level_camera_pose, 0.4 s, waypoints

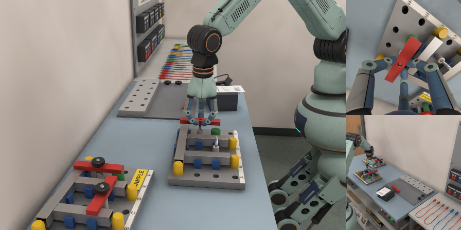R 85 425 907, 0 100 6, -10 6 -99, 22, tips 0 -26 147, 11 10 145, -13 10 144. Base. Camera 1370, 0 41 91, 100 0 0
R521606477500600506490506401022t500500500i500500500m500500500 B500500500

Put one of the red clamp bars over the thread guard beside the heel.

R521611477500600506490506401007t500510497i496494497m502497498
